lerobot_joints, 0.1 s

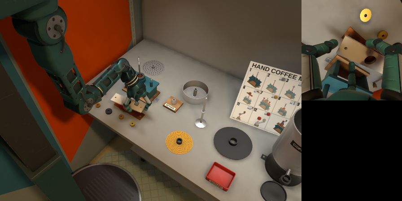R joints -12 -1 91 -40 -87 -92, 388 -7 816, 1 0 -100, -27 96 0, 73, tips 0 -45 152, 39 22 152, -39 23 152. Torso joints 790. Base. Camera -157 -611 1774, 48 45 -75, 67 -74 -2
{"j1.pos": -12.0, "j2.pos": -0.8, "j3.pos": 90.7, "j4.pos": -40.0, "j5.pos": -87.2, "j6.pos": -92.2, "grip.pos": 49, "thumb_x.pos": 0.0, "thumb_y.pos": -44.5, "thumb_z.pos": 151.9, "index_x.pos": 39.0, "index_y.pos": 22.5, "index_z.pos": 152.4, "middle_x.pos": -39.1, "middle_y.pos": 22.6, "middle_z.pos": 152.3, "t1.pos": 789.5, "forward.pos": 0.0, "left.pos": 0.0, "turn_left.pos": 0.0}

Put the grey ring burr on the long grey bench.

{"j1.pos": -15.3, "j2.pos": -3.8, "j3.pos": 99.6, "j4.pos": -41.5, "j5.pos": -87.0, "j6.pos": -94.6, "grip.pos": 50, "thumb_x.pos": 0.0, "thumb_y.pos": -44.2, "thumb_z.pos": 152.0, "index_x.pos": 39.5, "index_y.pos": 23.2, "index_z.pos": 152.5, "middle_x.pos": -39.0, "middle_y.pos": 22.9, "middle_z.pos": 152.4, "t1.pos": 789.5, "forward.pos": -0.1, "left.pos": 0.0, "turn_left.pos": 0.0}
